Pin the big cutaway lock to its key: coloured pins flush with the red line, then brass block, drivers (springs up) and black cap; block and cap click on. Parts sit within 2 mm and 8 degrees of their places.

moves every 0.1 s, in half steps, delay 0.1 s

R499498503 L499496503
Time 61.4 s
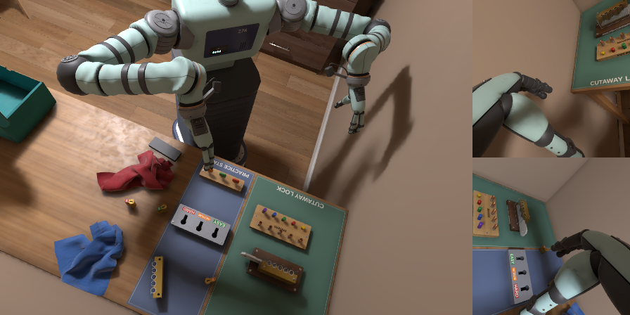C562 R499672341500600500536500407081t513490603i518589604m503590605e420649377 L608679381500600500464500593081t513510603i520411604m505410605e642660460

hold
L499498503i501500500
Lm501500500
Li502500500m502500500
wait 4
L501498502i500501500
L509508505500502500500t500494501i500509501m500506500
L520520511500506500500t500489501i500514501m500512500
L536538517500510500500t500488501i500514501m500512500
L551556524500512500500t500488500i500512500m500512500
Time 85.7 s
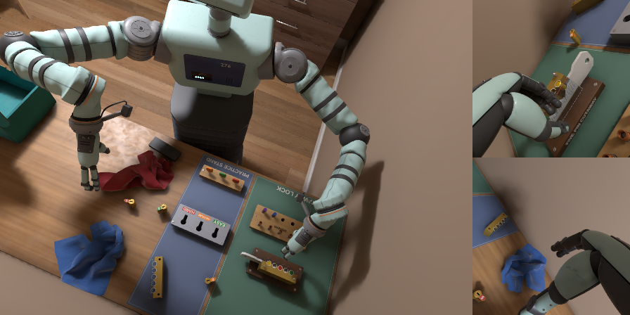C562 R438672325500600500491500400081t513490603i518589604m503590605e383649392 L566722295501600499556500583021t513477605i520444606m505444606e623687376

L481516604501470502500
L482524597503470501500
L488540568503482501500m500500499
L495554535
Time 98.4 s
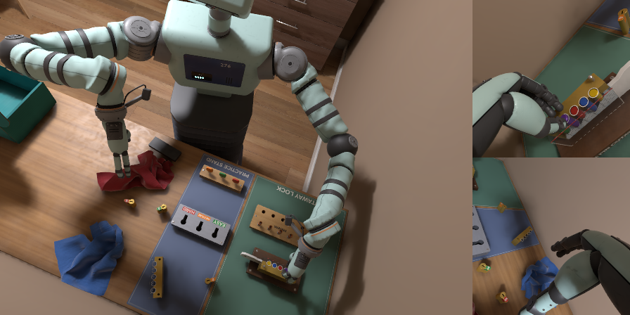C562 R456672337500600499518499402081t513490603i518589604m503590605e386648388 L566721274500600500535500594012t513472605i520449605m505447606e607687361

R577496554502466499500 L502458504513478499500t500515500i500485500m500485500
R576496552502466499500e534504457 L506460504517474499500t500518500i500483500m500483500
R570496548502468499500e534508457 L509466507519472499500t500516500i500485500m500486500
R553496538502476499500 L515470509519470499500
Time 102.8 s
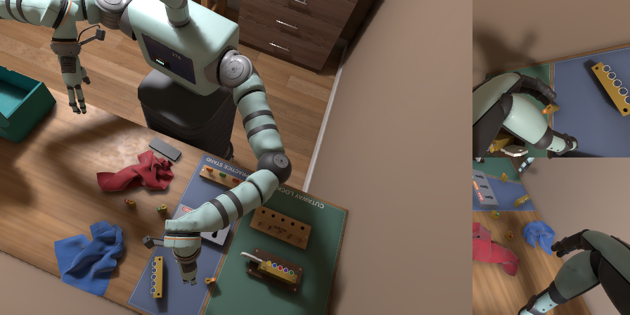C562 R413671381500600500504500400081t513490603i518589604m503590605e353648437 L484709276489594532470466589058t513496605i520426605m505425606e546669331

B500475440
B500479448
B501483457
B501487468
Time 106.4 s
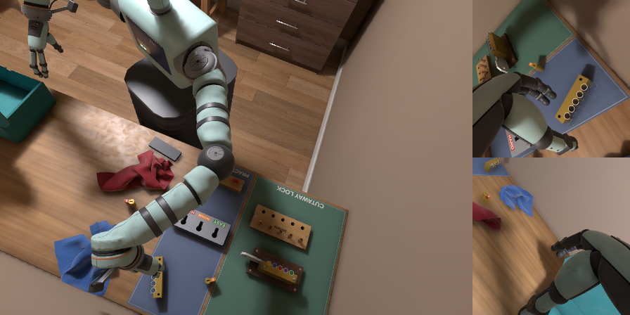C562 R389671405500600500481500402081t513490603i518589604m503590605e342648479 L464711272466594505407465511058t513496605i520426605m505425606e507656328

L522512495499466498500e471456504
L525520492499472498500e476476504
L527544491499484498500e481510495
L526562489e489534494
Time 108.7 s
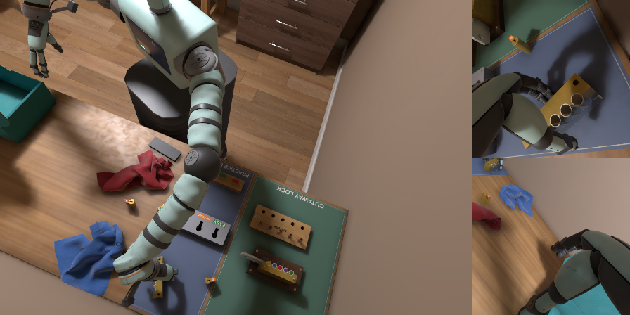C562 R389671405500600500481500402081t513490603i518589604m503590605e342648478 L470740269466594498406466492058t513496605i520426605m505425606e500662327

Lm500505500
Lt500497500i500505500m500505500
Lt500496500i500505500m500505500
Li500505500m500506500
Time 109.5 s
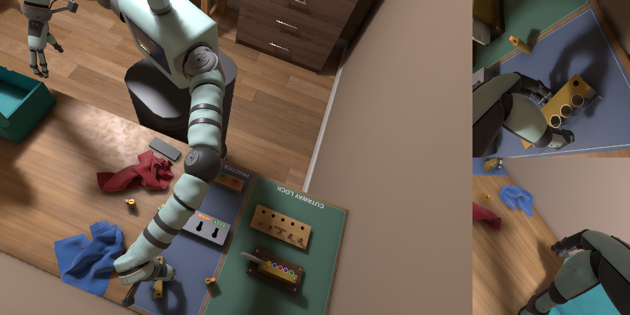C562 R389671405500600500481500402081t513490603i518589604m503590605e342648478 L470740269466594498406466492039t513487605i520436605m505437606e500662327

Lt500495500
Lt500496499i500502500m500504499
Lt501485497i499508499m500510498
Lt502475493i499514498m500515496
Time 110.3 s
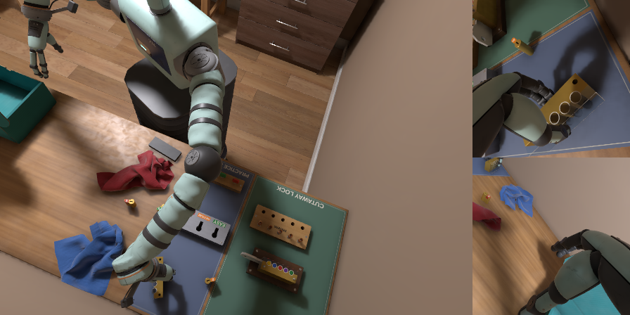C562 R389671405500600500481500402081t513490603i518589604m503590605e342648478 L470737269466594498406466493031t513481604i520437605m505437605e500661327

L500446506500524500500
L500454504499530498500
L499464503499534498500
L497468503499536498500
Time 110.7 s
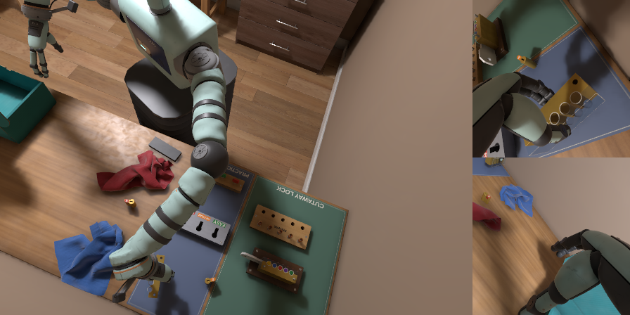C562 R389671405500600500481500402081t513490603i518589604m503590605e342648479 L469728269467594504406466511031t513481604i520438605m506438605e504656328

L494468502499536498500
L495468504500536500500
L496470506499534498500
L493474505496534495500
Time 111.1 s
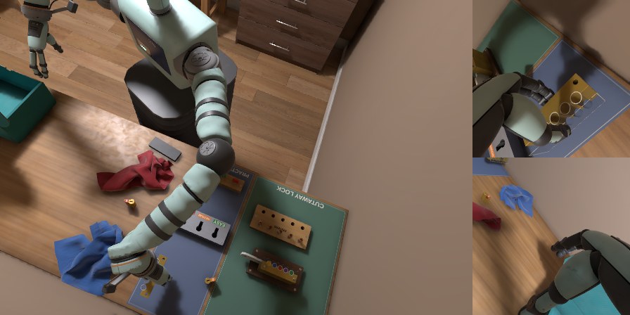C562 R389671405500600500481500402081t513490603i518589604m503590605e342648478 L469723269470595513413467537031t513481604i520438605m506438605e507653329

L492476506494534496500
L492476506494534496500
L492476506496536495500
L490476507496536495500
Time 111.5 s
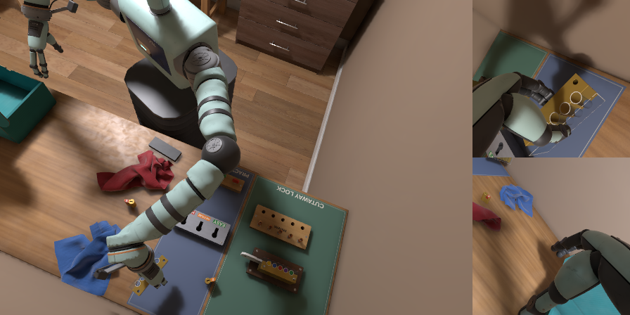C562 R389671405500600500481500402081t513490603i518589604m503590605e342648479 L467719270478596516425472560031t513481604i520438605m506438605e510651329

L490476507493534494500
L491476508493534494500e503490503
L491478508496534495500e506490504
L490480507496534495500e505496502
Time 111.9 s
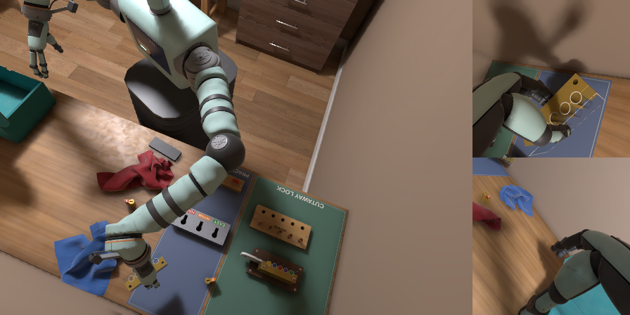C562 R389671405500600500481500402081t513490603i518589604m503590605e342648479 L465716271487598517443478579031t513481604i520438605m506438605e513649330

L488480507495534498500e504498500
L488484507496534500500
L489486509496536500500
L487486510496536500500
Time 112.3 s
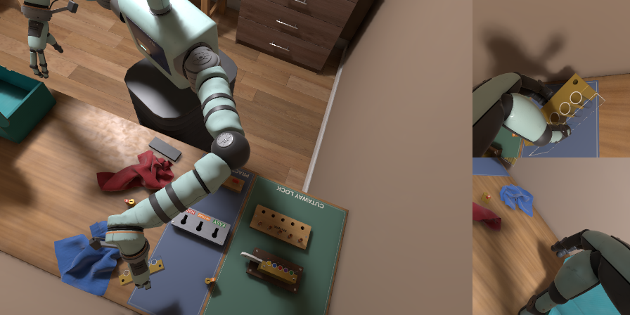C562 R389671405500600500481500402081t513490603i518589604m503590605e342648478 L462714272494598517470482594031t513481604i520438605m506438605e516648331

L486486508496534500500
L486486508496534500500
L487488510496534500500
L487488510496534500500
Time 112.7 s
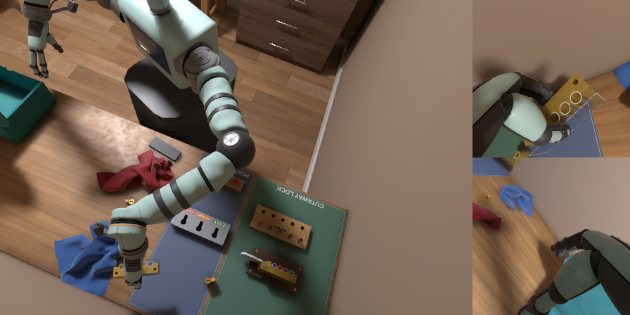C562 R389671405500600500481500402081t513490603i518589604m503590605e342648478 L459713273499599515496485599031t513481604i520438605m506438605e519648332

L488488507496528500500
L492490508496518500500
L496490506498510501500
hold
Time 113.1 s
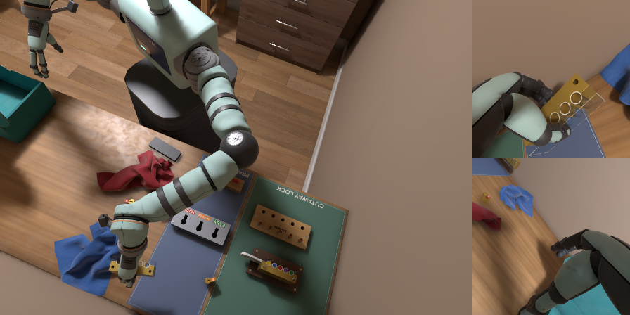C562 R389671405500600500481500402081t513490603i518589604m503590605e342648478 L457712273501599512511488599031t513481604i520438605m506438605e521649332

hold
Lt503473491i498516496
hold
hold
L500490504
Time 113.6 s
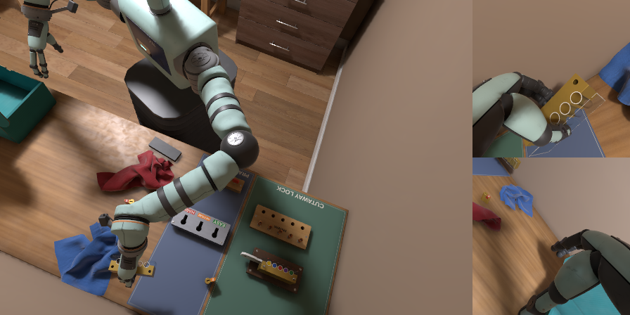C562 R389671405500600500481500402081t513490603i518589604m503590605e342648478 L457712273501599513511487599031t513481604i520438605m506438605e521649332

hold
hold
hold
B498502504
B492508515
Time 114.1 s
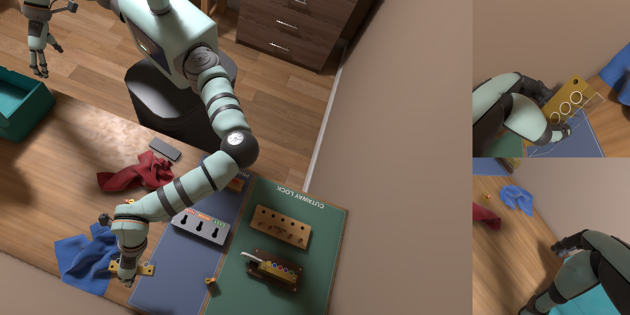C562 R389671405500600500481500402081t513490603i518589604m503590605e342648478 L457712273501599513511487599031t513481604i520438605m506438605e521649332

B483516531
B474523545
B467529557
B463533564
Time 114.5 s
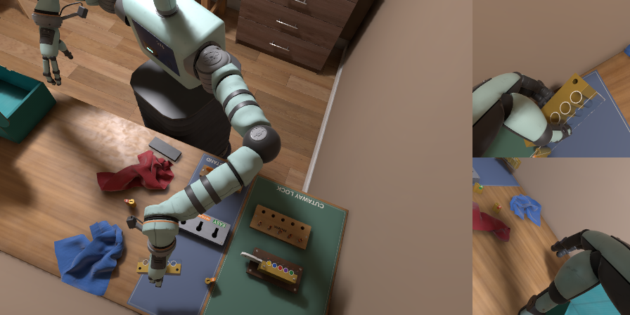C562 R406671397500600500492500400081t513490603i518589604m503590605e355648462 L488712274500599513500487599031t514482604i520438605m506438605e553648342

B462534567
B463532565
B466529559
B472525549
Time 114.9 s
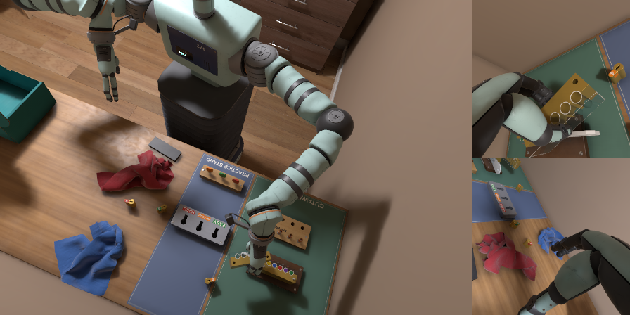C562 R440671389499600500510500401081t513490603i518589604m503590605e372648446 L543712282497599512483487598031t514482604i520438605m506438605e586649357

B480518536
B489510521
hold
hold
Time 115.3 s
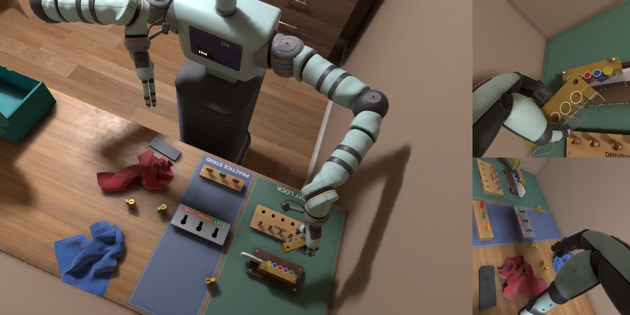C562 R461670387499600500522500402081t513490603i518589604m503590605e387649436 L575712293495599512471487595031t514482604i520438605m506438605e609649371

hold
hold
hold
hold
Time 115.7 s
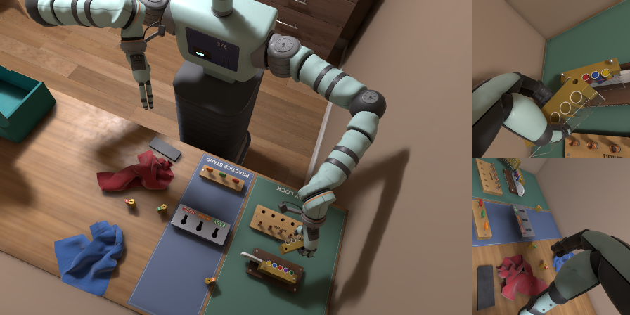C562 R458671386500600500521500402081t513490603i518589604m503590605e387648435 L573712292496599512472487595031t514482604i520438605m506438605e609649371

hold
hold
hold
hold
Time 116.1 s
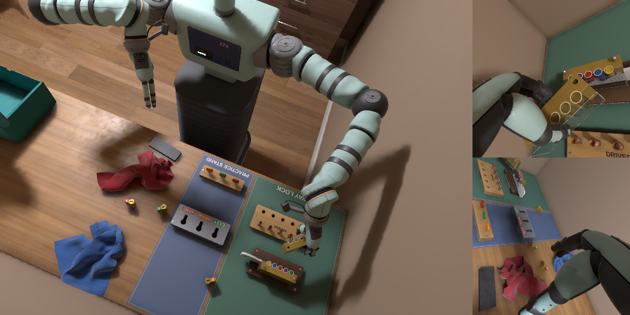C562 R459671386500600500522500402081t513490603i518589604m503590605e387648435 L574712292496599512471487595031t514482604i520438605m506438605e609649371

L497492499500504500500
L493492494500510500500
L486492487498520501500
L480492478498528501500t501473491
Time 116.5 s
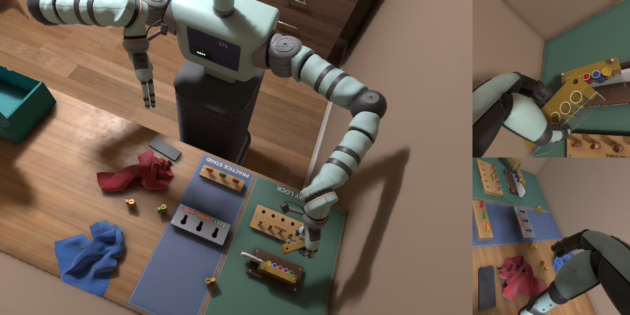C562 R459671386500600500522500402081t513490603i518589604m503590605e387648435 L573712291497599512477487597031t514482604i520438605m506438605e608649370

L478490473499530498500
L475490472499532498500
L475492472498532501500
L475492472498532501500
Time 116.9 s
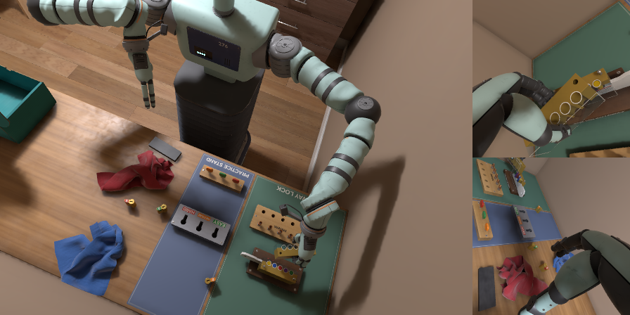C562 R459671386500600500522500402081t513490603i518589604m503590605e387648435 L569712285500599513498487599031t513482604i520438605m506438605e604652367

L476492473498532501500
L476490473498534501500
L479494476497532499500
L481500480497528499500
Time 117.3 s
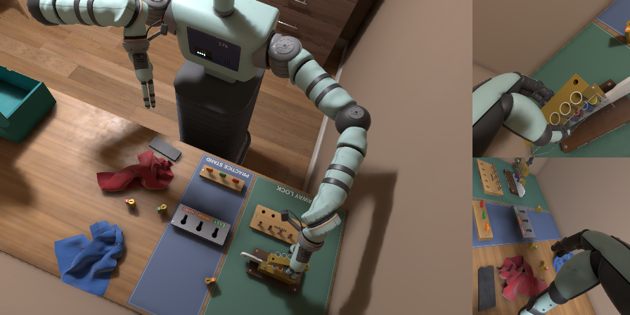C562 R459671386500600500522500402081t513490603i518589604m503590605e387648435 L563712277503599512526488596031t513482604i520438605m506438605e596657361

L486506488499518498500
L494512496
L496506500
hold
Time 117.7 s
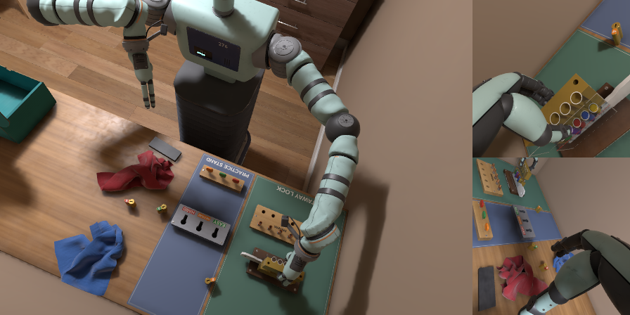C562 R459671386500600500522500402081t513490603i518589604m503590605e387648435 L561715274505599512536487592031t513482604i520438605m506438605e593660359

hold
hold
L500490504
hold
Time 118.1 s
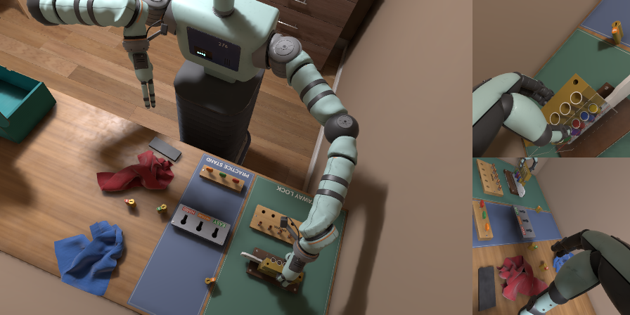C562 R459671386500600500522500402081t513490603i518589604m503590605e387648435 L561716274505599511536488593031t513482604i520438605m506438605e593660359

L500490506
hold
hold
hold
L497494503502500499500
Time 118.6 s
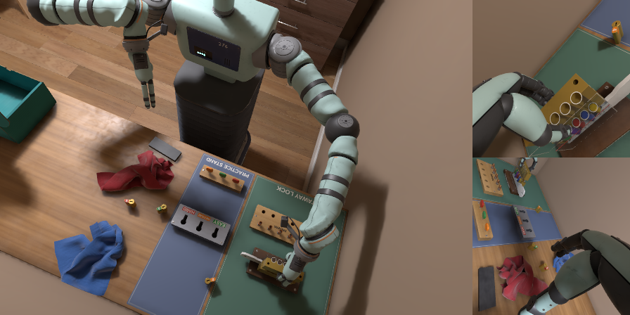C562 R459671386500600500522500402081t513490603i518589604m503590605e387648435 L561716274505599511536488593031t513482604i520438605m506438605e593660359

L496498502506502500500
L498500501506502498500
L499502503506500498500
L500502504
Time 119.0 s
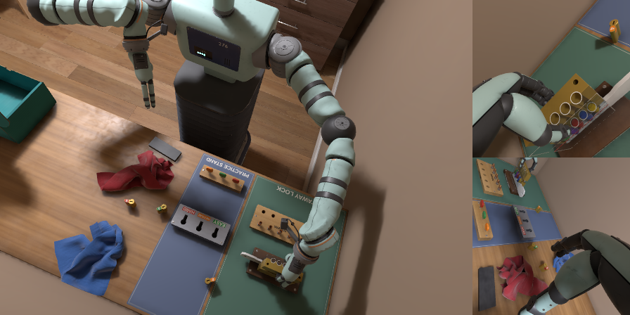C562 R459671386500600500522500402081t513490603i518589604m503590605e387648435 L561717273506599515536483592031t513482604i520438605m506438605e590662357

L498502505
L500502504
L500500504
hold
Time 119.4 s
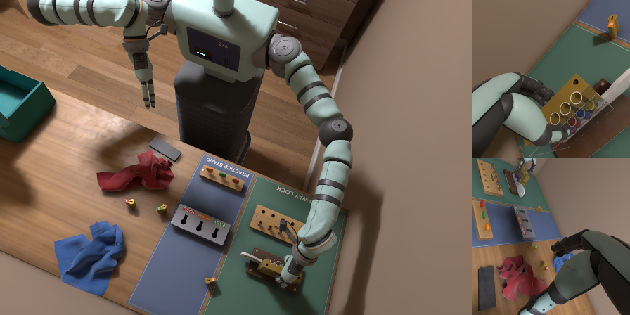C562 R459671386500600500522500402081t513490603i518589604m503590605e387648435 L561719273506598517536482592031t513482604i520438605m506438605e589663357

L497492503
hold
hold
L500500504t503468487i499518495m499519493
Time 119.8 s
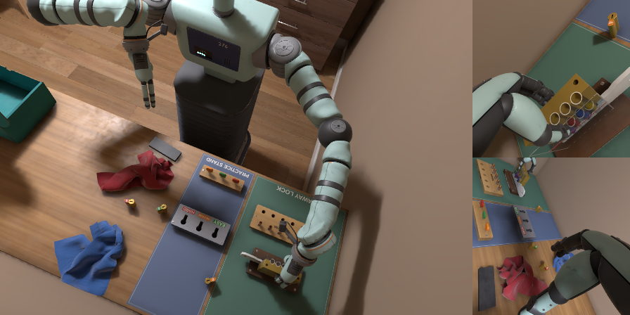C562 R459671386500600500522500402081t513490603i518589604m503590605e387648435 L561720273506598517536482592031t513482604i520438605m506438605e589663357

L500510504t506454474i497526490m498526488
L498516505t506453472i497527489m498527487
L498526505t507451470i497529488m497529486
L498530505i497528489m495530486
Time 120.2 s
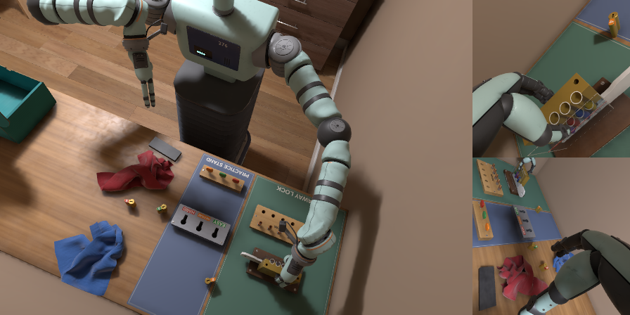C562 R459671387500600500522500402081t513490603i518589604m503590605e387648435 L561721273506599516536483592030t513481604i520439605m509439605e589664357

L500530504t508450469m496528487
hold
hold
L506520504
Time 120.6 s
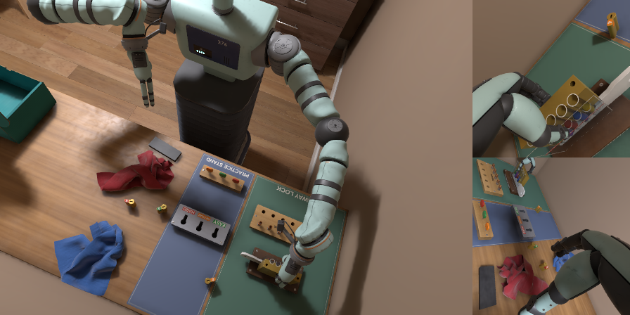C562 R458671387500600500522499402081t513490603i518589604m503590605e387649435 L560722273506599514536484592029t510482604i514441604m505440604e588665357

L506512504
L504500505
L504488505
L504488505
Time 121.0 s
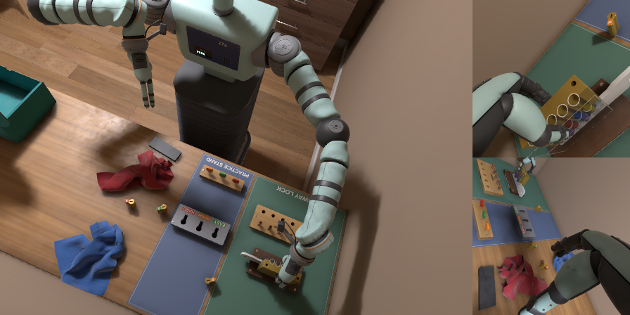C562 R459671387500600500522500402081t513490603i518589604m503590605e387649435 L560721273506599515536484592030t511483605i515441604m505440604e588665357

hold
hold
hold
L504492505t506457479i502522493m499521491
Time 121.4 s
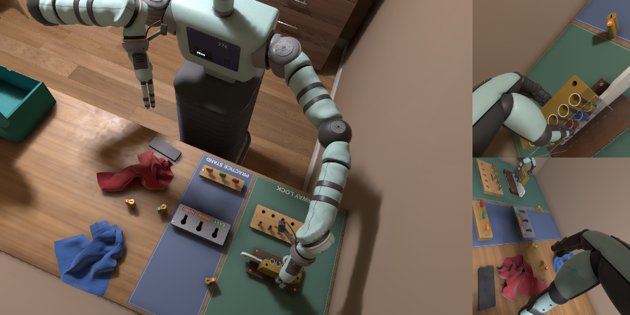C562 R459671386500600500522500402081t513490603i518589604m503590605e387648435 L560721273506599516537483591030t511483605i515441604m506440605e589664357

L504490505t501484497i501507499m500508498
L502488506501500497500t500501500i499500500m499500500
L502486506t499501500i498499500m499499500
L502474506t499501500i498499500m500498500e488484497
L500464506t500502499i499499499e490482498
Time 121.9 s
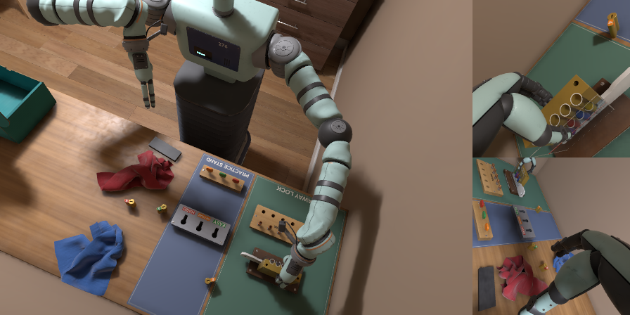C562 R459671386500600500522500402081t513490603i518589604m503590605e387648435 L561720273506599515537483591034t512485605i516438605m505438605e589664357

L500460506t500506499i499495500m500496500
L500464504t501508499i501491500m500493499
L497476503t501505500m500495500
Lt501502500i503496500
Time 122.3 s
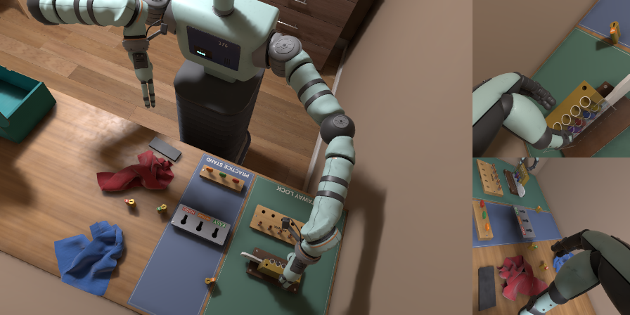C562 R459671387500600500522500402081t513490603i518589604m503590605e387648435 L561713273507599516537483591044t512490604i515433605m505433605e589660357

L499496503t501499500i503500500
Li503502500
hold
hold
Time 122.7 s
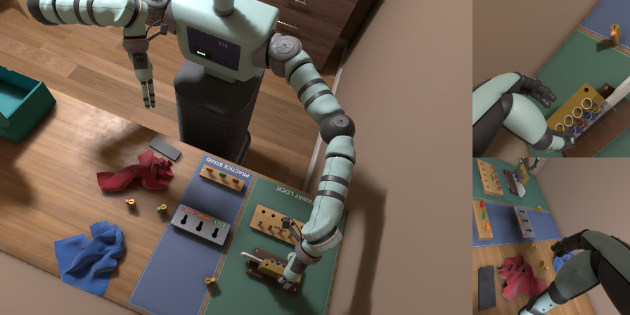C562 R459671386500600500522500402081t513490603i518589604m503590605e387648435 L561712273507598516537483591047t513491604i519431605m505431605e589659357

hold
L499498503
hold
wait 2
L510496518498500501500t500494500i500506500m500506500
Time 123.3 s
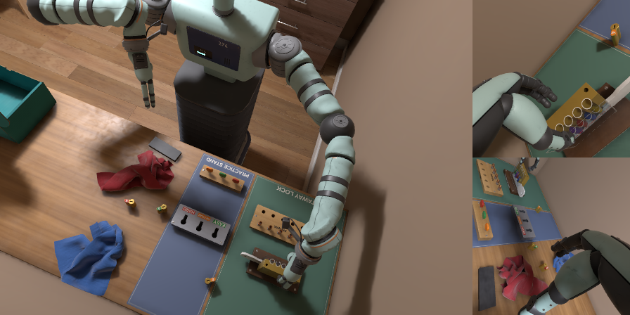C562 R459671386500600500522500402081t513490603i518589604m503590605e387648435 L561712273507598516537483591047t513491604i520431605m505431605e589659357

L522496532494500502500t500488500i500511500m500511500
L543496551491500504500t500488500i500512500m500512500
L560500570487498505500t501487498i500506499m500505498
L567508580485498506500t500501500i501500500m500501500
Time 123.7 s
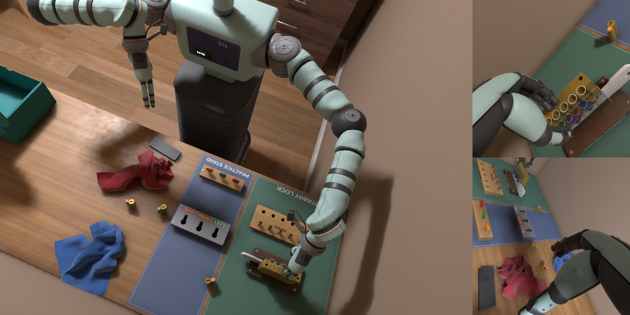C562 R459671386500600500522500402081t513490603i518589604m503590605e387648435 L566712279505599512537487592029t513482604i520440605m505440605e600657363

L564522579485500506500t500499501i500501501m500502501
L552548567490500507500t501487496i499508499m500508498
L538570549495500504500t500500501i500501500m500501500
L522574527t500493498i500504499m500504499
